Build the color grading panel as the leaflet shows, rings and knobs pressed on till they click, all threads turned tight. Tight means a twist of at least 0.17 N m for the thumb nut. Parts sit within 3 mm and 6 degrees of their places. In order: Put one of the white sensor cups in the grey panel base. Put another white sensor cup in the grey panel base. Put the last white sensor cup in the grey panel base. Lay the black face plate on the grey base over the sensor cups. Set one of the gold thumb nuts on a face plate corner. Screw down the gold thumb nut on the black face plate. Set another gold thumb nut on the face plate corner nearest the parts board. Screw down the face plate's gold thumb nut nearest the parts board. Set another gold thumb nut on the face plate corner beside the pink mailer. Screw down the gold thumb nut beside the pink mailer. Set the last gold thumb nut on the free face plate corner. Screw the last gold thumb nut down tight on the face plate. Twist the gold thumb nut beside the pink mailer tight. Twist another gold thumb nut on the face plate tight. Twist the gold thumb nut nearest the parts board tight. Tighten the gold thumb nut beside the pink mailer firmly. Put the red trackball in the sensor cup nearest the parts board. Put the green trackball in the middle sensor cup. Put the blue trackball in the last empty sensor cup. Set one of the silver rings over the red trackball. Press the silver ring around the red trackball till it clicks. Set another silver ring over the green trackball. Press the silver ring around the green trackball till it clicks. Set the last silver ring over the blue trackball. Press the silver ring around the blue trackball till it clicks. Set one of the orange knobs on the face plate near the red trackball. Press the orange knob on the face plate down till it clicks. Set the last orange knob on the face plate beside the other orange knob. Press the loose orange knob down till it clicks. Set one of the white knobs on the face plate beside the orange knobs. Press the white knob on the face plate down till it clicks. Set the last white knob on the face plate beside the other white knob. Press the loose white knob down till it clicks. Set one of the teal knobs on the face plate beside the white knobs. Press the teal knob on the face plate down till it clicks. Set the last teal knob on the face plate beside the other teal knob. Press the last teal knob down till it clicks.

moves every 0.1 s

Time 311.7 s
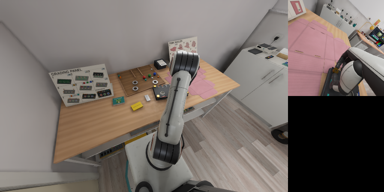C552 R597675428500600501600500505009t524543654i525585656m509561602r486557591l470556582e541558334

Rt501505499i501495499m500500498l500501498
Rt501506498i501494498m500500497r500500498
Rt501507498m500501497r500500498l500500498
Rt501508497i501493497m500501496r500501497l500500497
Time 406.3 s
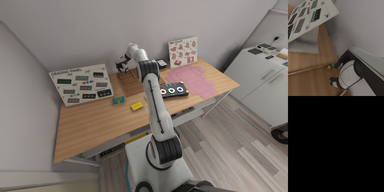C552 R444658458501600510407498536023t521535677i521598678m509561605r486557594l470556584e504577347

R468517513503491502500
R482517508503492502500
R493514503502494502500
R500506500
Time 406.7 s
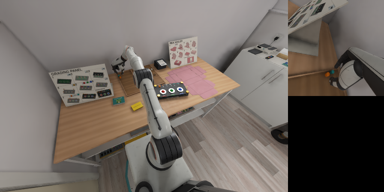C552 R434665462499599513403496524023t521535677i521598678m509561605r486557594l470556584e499592352

R502501500
hold
hold
hold
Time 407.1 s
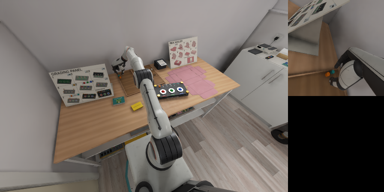C552 R434666462498599513403495524023t521535677i521598678m509561605r486557594l470556584e500592352

hold
hold
R502499499
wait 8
R499504498t500507500i500495500
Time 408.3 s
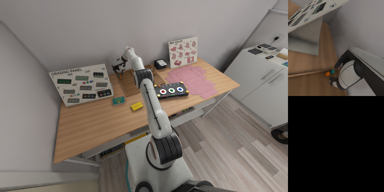C552 R434666462498599513403495524023t521535677i521598678m509561605r486557594l470556584e500592352

R499509496500500499500
R498515494i500495500
R499516495t500503499i500496499r499500499
R500515497t501506498i501493498m500500496r500500496l500501497
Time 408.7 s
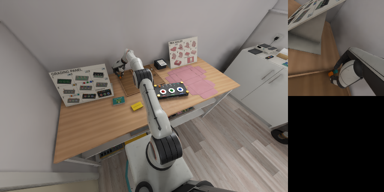C552 R434672461499599513403496524013t521542677i522592678m509561605r486557594l470556584e499592352

R501512498t500499500i500499500m500501501r499500500l500500501
R500506499r500500501l500499501
Ri499502501
hold
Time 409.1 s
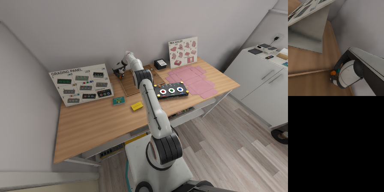C552 R433675460499599513403496524014t521542677i522592678m509562606r486557593l469555584e499593352

Rt500503500i500498500
Rt500506500i500495500
Ri500495500
Rt500505500i501494500
Rt500505500i501494500
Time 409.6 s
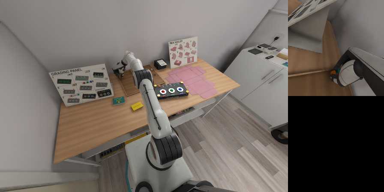C552 R433675460499599513403496524005t521548677i522587679m509562606r486557593l469555584e499592352

Rt500505500i501493500
Rt500502499i500496499m500500499
Rt501505498i501493497m500500496r500501497l501501498
Rt501506497m500499495r500500496l501501496
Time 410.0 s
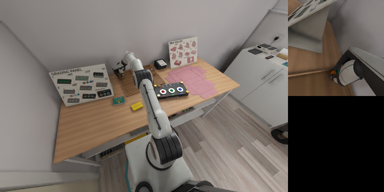C552 R433675460499599513403496524003t521549677i522584678m509562604r486557593l470555584e499592352

Rt501508498i501493498m500500495r500500496
Rm500500495r500500496l501501496
Rm500500496r500500496l501501497
Rm500500496r500501496l500501497
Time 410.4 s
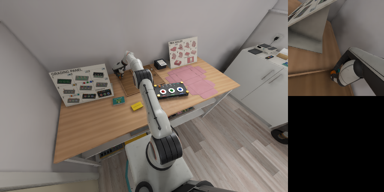C552 R433675460499599513403496524002t521549677i522584678m509562598r486557587l470557578e499592352

R501498499m500500496r500501496l500501497
R501493499m500500496l500501497
R503484499m500501496r499501497
R510471497
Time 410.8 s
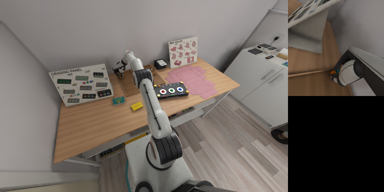C552 R434672460499599513403496524003t521550677i522584678m510563593r486558583l470558575e499591352

R519463494500501500500r499502499l500500499
R531465489500503500500
R542473484500503500500
R550483482500503500500
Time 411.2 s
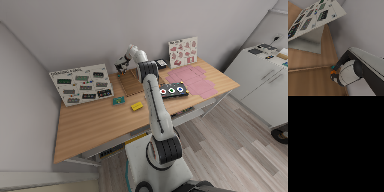C552 R446659456499599514404495527003t521550677i522584678m510564592r485560582l469558574e506574345

R552491482499503500500
R552496482498503499500
R552498482499503499500
R553500481499503499500
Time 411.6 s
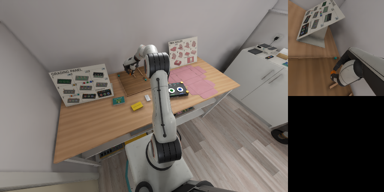C552 R469656449500599514405495532003t521550677i522584678m510564592r485560582l469558574e516560337

R554500481499503500500
R553500482499503500500
R554499481499503499500
R553499481499503499500
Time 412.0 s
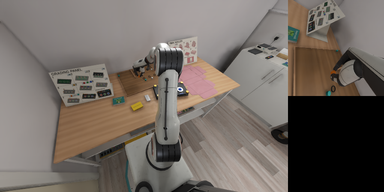C552 R492656441500599515407495536003t521550677i522584678m510564592r485560582l469558574e525552330

R553500482498503499500
R553500482498503499500
R552500482499503499500
R553500481499503499500
